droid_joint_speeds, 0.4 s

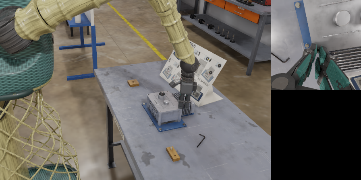R joints 119 9 6 91 -19 -29 34, 804 -251 976, 1 1 -100, 38 92 1, 9. Torso joints 845. Base. Camera 260 -1306 1757, 22 83 -52, 97 -25 3

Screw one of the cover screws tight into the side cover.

[0.03, -0.29, -0.34, 0.06, 0.90, 0.09, 1.52, 1.00, -0.002, 0.000, 0.000, 0.000]
